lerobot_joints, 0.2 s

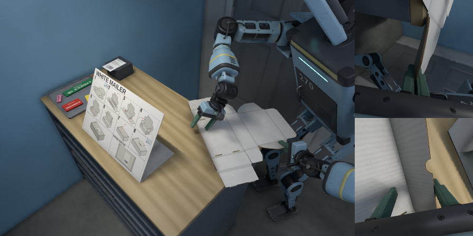R joints 124 19 -115 98 61 -63 0, 583 -66 35, 49 0 -87, 87 2 49, 71. L joints 113 63 -139 135 18 9 -65, 268 106 8, -1 -91 -41, -2 -41 91, 2. Torso joints 400. Base. Camera 863 635 836, -17 -69 -71, -97 26 -2
{"right_j1.pos": 123.6, "right_j2.pos": 19.1, "right_j3.pos": -114.8, "right_j4.pos": 98.0, "right_j5.pos": 60.7, "right_j6.pos": -63.5, "right_j7.pos": -0.1, "right_grip.pos": 65, "left_j1.pos": 113.0, "left_j2.pos": 63.4, "left_j3.pos": -138.6, "left_j4.pos": 134.9, "left_j5.pos": 18.4, "left_j6.pos": 9.0, "left_j7.pos": -65.2, "left_grip.pos": 2, "t1.pos": 400.3, "forward.pos": 0.0, "left.pos": 0.0, "turn_left.pos": 0.0}

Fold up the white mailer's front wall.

{"right_j1.pos": 123.2, "right_j2.pos": 19.2, "right_j3.pos": -116.8, "right_j4.pos": 102.1, "right_j5.pos": 53.2, "right_j6.pos": -64.2, "right_j7.pos": 6.4, "right_grip.pos": 45, "left_j1.pos": 112.1, "left_j2.pos": 63.1, "left_j3.pos": -137.6, "left_j4.pos": 134.6, "left_j5.pos": 18.9, "left_j6.pos": 8.1, "left_j7.pos": -65.1, "left_grip.pos": 0, "t1.pos": 401.2, "forward.pos": 0.0, "left.pos": -0.2, "turn_left.pos": 0.0}
